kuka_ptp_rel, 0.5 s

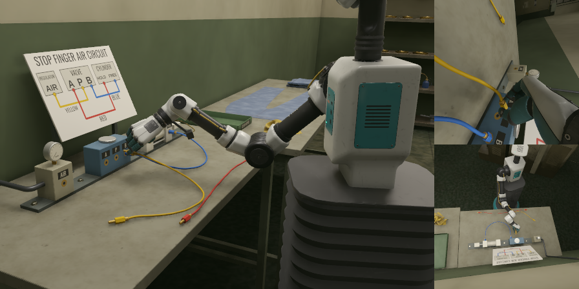R joints 38 12 87 34 -74 -83, 671 -268 93, 65 -25 -72, 34 94 -2, 6, tips 16 31 124, 16 59 125, 7 45 62, -10 43 56, -22 42 51. Torso joints 332. Base. Camera 297 1010 557, 6 -95 -31, -100 -7 3

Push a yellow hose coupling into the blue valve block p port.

PTP_REL {A1 -0.18, A2 0.16, A3 0.27, A4 0.14, A5 -0.06, A6 0.08}
GRIP(0.0)
